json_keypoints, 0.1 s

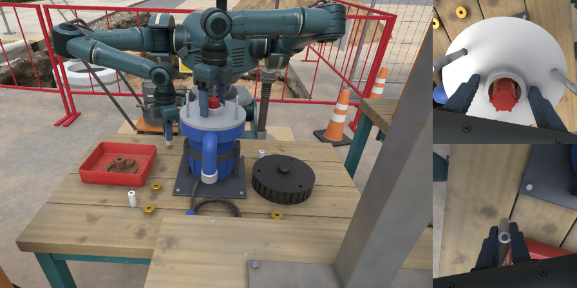R 321 -159 790, -1 0 -100, 87 50 -1, 16. L 432 -5 951, 0 -1 -100, -86 51 0, 72. Base. Camera 1110 24 1260, -85 -2 -53, -4 100 3
{"right": {"points": [321.7, -159.0, 910.2, 305.2, -168.2, 790.3, 336.2, -150.5, 790.0]}, "left": {"points": [432.8, -4.4, 1070.9, 392.9, 18.2, 950.9, 471.7, -28.7, 950.9]}, "base": [0.0, 0.0, 0.000]}

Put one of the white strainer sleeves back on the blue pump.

{"right": {"points": [321.5, -159.0, 910.3, 312.0, -164.4, 790.4, 329.4, -154.4, 790.2]}, "left": {"points": [432.8, -4.4, 1078.9, 391.9, 16.4, 958.9, 472.7, -26.9, 958.9]}, "base": [-0.1, 0.0, 0.000]}
